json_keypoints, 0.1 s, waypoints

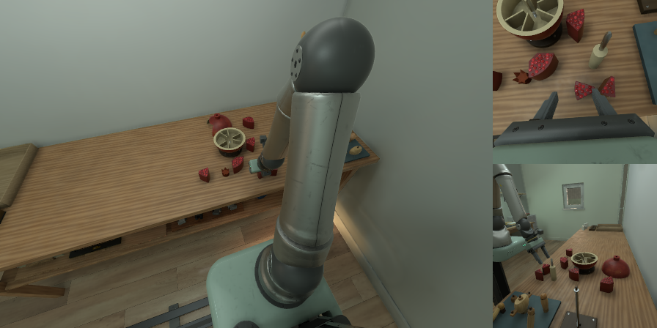R 434 -84 81, 46 -4 -89, -8 -100 0, 66. Camera 3 125 736, 57 -20 -79, -33 -94 0
{"arm": {"points": [378.9, -80.1, 187.8, 437.8, -41.6, 81.5, 430.9, -127.2, 81.4]}}

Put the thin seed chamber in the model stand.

{"arm": {"points": [378.9, -80.8, 184.6, 438.2, -42.6, 78.4, 431.2, -128.3, 78.5]}}
